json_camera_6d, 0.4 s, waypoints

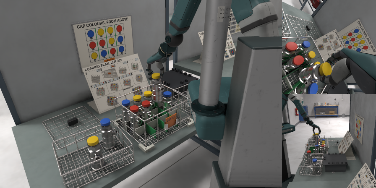R 79 -97 1053, 18 77 61, -80 -25 55, 37, tips 15 19 124, 24 72 126, 7 70 125. Base. Camera 1443, -6 -88 -46
{"arm": {"position": [0.079, -0.097, 1.053], "rotation": [-0.578, 0.581, -0.573, -0.796, -0.249, 0.551], "gripper": 0.037, "thumb": [0.015, 0.019, 0.124], "index": [0.024, 0.072, 0.126], "middle": [0.007, 0.070, 0.125]}, "base": [0.000, 0.000, 0.000]}

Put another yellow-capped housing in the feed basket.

{"arm": {"position": [0.084, -0.025, 1.091], "rotation": [-0.581, 0.579, -0.572, -0.794, -0.251, 0.553], "gripper": 0.022, "thumb": [0.017, 0.042, 0.118], "index": [0.022, 0.059, 0.123], "middle": [0.007, 0.061, 0.122]}, "base": [0.000, 0.000, 0.000]}
